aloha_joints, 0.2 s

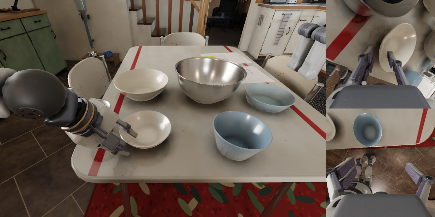R joints 169 45 73 92 127 110 -132, 377 -240 267, 0 0 -100, 0 -100 0, 120. L joints 142 52 66 130 -100 -54 133, 431 118 45, 40 -32 -86, 67 -53 51, 36. Torso joints 353. Camera 165 5 360, 79 4 -61, 6 -100 0
[2.477, 0.915, 1.156, 2.260, -1.752, -0.940, 2.324, 0.30, 2.945, 0.787, 1.267, 1.601, 2.224, 1.917, -2.311, 1.00, 0.353]

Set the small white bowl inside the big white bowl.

[2.474, 0.914, 1.154, 2.262, -1.761, -0.936, 2.330, 0.30, 2.945, 0.787, 1.267, 1.601, 2.224, 1.917, -2.311, 1.00, 0.353]
